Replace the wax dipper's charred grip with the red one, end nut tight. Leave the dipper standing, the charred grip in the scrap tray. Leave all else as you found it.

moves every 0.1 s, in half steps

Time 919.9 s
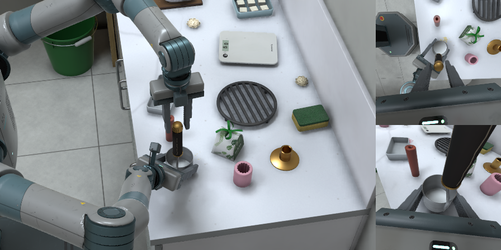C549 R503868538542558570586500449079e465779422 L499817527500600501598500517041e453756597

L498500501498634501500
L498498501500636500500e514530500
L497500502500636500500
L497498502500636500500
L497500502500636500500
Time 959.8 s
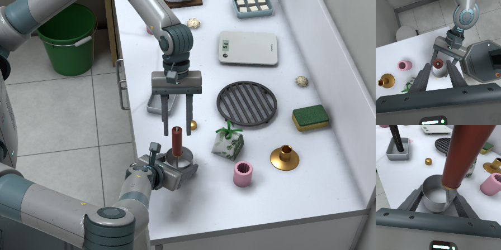C549 R503868538542558570586500449079e465779422 L499822529501594465400500496049e445748618

L514478593512510497500
L521512607517512496500
L525536617521514496500
L525546617522514498500
L525548617522516498500
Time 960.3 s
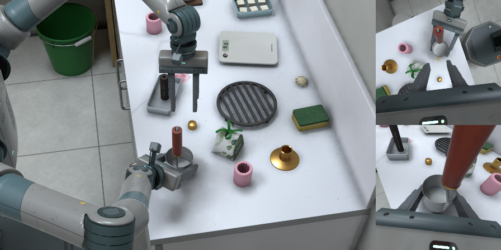C549 R503868538542558570586500449079e464779422 L504824552501597477400502505049e443749627

L524552613522516498500
L524558608522514498500e509524518
L520574591523514499500e513526506
L514590567523514499500
L507604541521512499500
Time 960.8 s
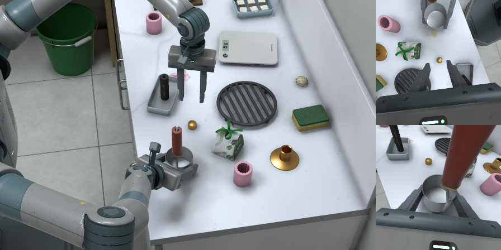C549 R502868538542558570586500449079e464779422 L509839573500600493402501517049e445755631

L500610519513508499500
L498598508
L497578502503502501500
L498552501
hold
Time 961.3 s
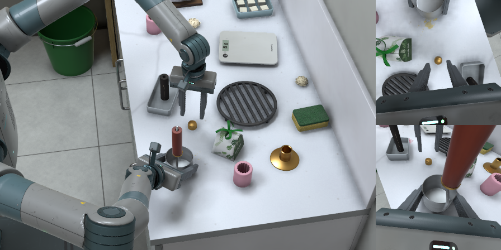C549 R503868538542558570586500449079e464779422 L510859576499600499402500521049e450763630

hold
hold
hold
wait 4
L497516499
L497534499501500497500
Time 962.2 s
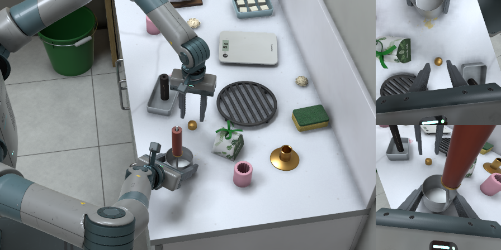C549 R503868538542558570586500449079e465779422 L510862575500600500402500521049e450764630

L497548499
L498546501
L499538503
L498530501
L498516501
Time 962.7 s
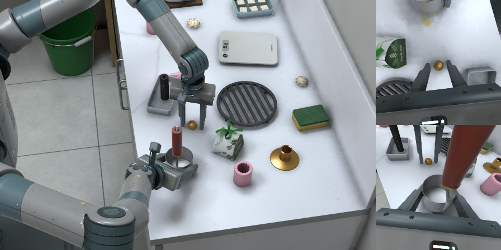C549 R503868538542558570586500449079e464779422 L510871575501600500402501521049e452768629

hold
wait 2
L498498501500500500460
L498498501500500500460
L498498501500500500460
L498498501500500500490
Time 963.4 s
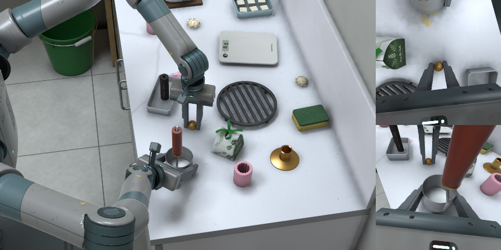C549 R503868538542558570586500449079e465779422 L510872575501600500402501521028e452769629

L498488501500500500490
L498468501500500500490
L498438501
L498408501
L498384501
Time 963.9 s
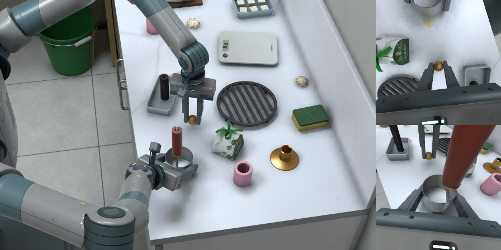C549 R503868538542558570586500449079e465779422 L510863575501600500402501521028e450764629

L498372501500498500500
L496366500500496500500
L496366500500492500500
L496364498500490500500e473442477
L495366489501488502500
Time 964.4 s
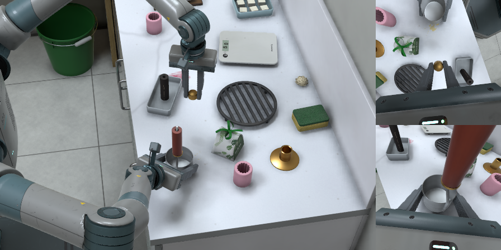C549 R503868538542558570586500449079e465779422 L510834575501600500401501517028e444751629

L491374468501488502500
L484390441500488500500
L477414412500488500500
L472438392500488500500
L471454381500488500500
